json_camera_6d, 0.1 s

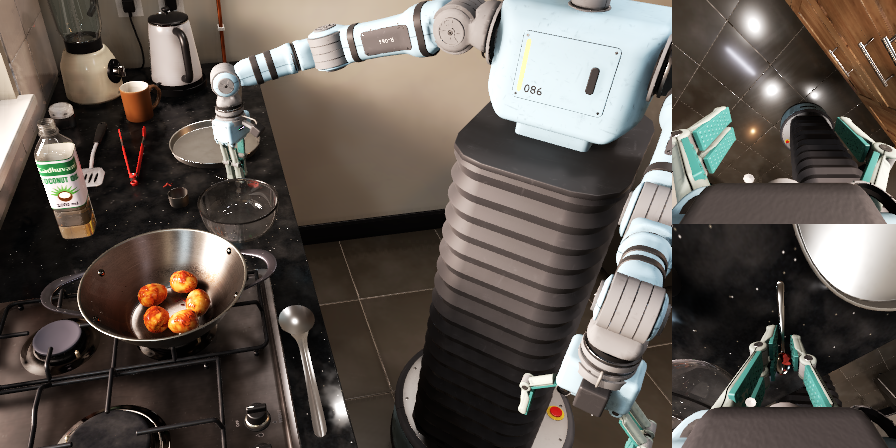R -234 -127 1416, 3 81 59, 46 -53 71, 16. L 311 272 765, -1 80 61, -84 -34 42, 120. Camera 793, 1 -80 -61
{"right": {"position": [-0.234, -0.127, 1.416], "rotation": [-0.886, -0.246, 0.393, 0.462, -0.532, 0.709], "gripper": 0.016}, "left": {"position": [0.311, 0.272, 0.765], "rotation": [-0.541, 0.503, -0.673, -0.841, -0.337, 0.424], "gripper": 0.120}}

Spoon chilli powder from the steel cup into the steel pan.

{"right": {"position": [-0.239, -0.122, 1.420], "rotation": [-0.902, -0.243, 0.356, 0.431, -0.542, 0.721], "gripper": 0.016}, "left": {"position": [0.311, 0.272, 0.765], "rotation": [-0.541, 0.503, -0.673, -0.841, -0.337, 0.424], "gripper": 0.120}}
